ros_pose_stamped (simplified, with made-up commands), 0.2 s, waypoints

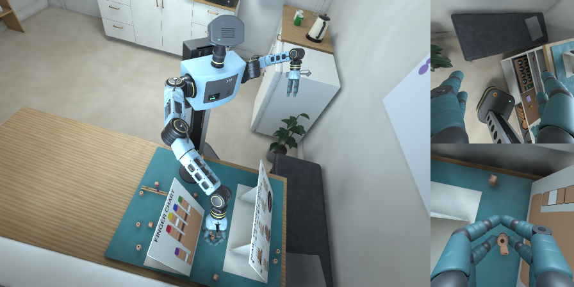R 700 -371 101, 40 -26 -88, -53 -85 0, 0, tips 19 -9 128, 19 5 127, -19 15 131, -19 -14 130. L 245 467 250, 50 -13 -85, 43 -82 38, 112, tips 19 66 131, 19 -66 131, -19 -66 131, -19 66 131. Base. Camera 820 -607 1051, -45 42 -79, 53 84 15
right_pose: {position: {x: 0.6995, y: -0.3705, z: 0.1009}, orientation: {x: 0.932, y: -0.269, z: 0.234, w: 0.070}}
right_gripper: {position: 0.0000}
right_thumb: {thumb_x: 0.0186, thumb_y: -0.0092, thumb_z: 0.1284}
right_index: {index_x: 0.0186, index_y: 0.0052, index_z: 0.1273}
right_middle: {middle_x: -0.0186, middle_y: 0.0152, middle_z: 0.1305}
right_ring: {ring_x: -0.0186, ring_y: -0.0144, ring_z: 0.1304}
left_pose: {position: {x: 0.2450, y: 0.4667, z: 0.2504}, orientation: {x: 0.924, y: 0.269, z: 0.232, w: 0.140}}
left_gripper: {position: 0.1117}
left_thumb: {thumb_x: 0.0186, thumb_y: 0.0661, thumb_z: 0.1310}
left_index: {index_x: 0.0186, index_y: -0.0661, index_z: 0.1310}
left_middle: {middle_x: -0.0186, middle_y: -0.0661, middle_z: 0.1310}
left_ring: {ring_x: -0.0186, ring_y: 0.0661, ring_z: 0.1310}
base: {forward: 0.0000, left: 0.0000, turn_left: 0.000}

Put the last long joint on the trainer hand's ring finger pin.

right_pose: {position: {x: 0.6246, y: -0.3674, z: 0.1978}, orientation: {x: 0.841, y: -0.485, z: 0.195, w: 0.141}}
right_gripper: {position: 0.0004}
right_thumb: {thumb_x: 0.0186, thumb_y: -0.0100, thumb_z: 0.1286}
right_index: {index_x: 0.0186, index_y: 0.0039, index_z: 0.1270}
right_middle: {middle_x: -0.0186, middle_y: 0.0045, middle_z: 0.1268}
right_ring: {ring_x: -0.0186, ring_y: -0.0043, ring_z: 0.1268}
left_pose: {position: {x: 0.2449, y: 0.4669, z: 0.2504}, orientation: {x: 0.924, y: 0.268, z: 0.231, w: 0.144}}
base: {forward: 0.0000, left: -0.0001, turn_left: 0.001}
